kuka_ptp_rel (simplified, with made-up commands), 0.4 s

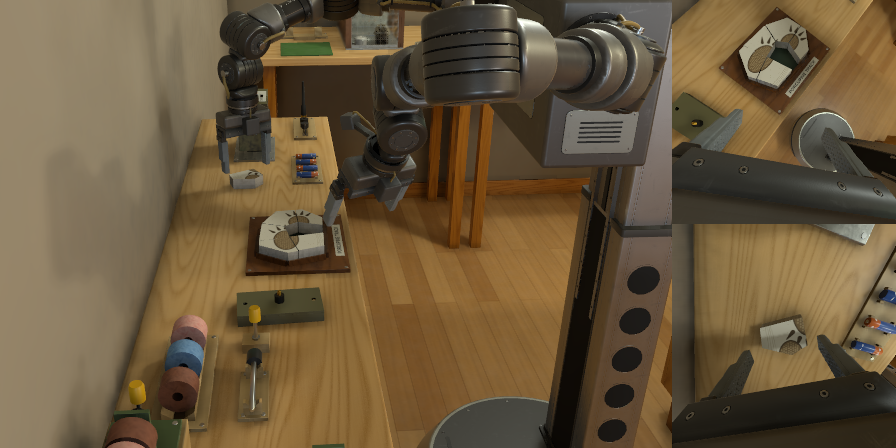R joints 96 20 -118 63 -69 17 14, 641 -268 56, 0 0 -100, -86 -51 0, 89. L joints 109 45 -120 137 -42 -14 -70, 424 166 135, 22 -45 -87, -90 -44 0, 110. Torso joints 752. Camera 527 1277 646, -5 -90 -43, -100 6 0

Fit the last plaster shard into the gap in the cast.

R: PTP_REL {A1 -1.99, A2 -0.37, A3 -0.24, A4 -1.29, A5 1.40, A6 -0.80, A7 -0.41}
L: PTP_REL {A1 0.02, A2 0.06, A3 -0.01, A4 0.09, A5 -0.01, A6 -0.05, A7 0.01}
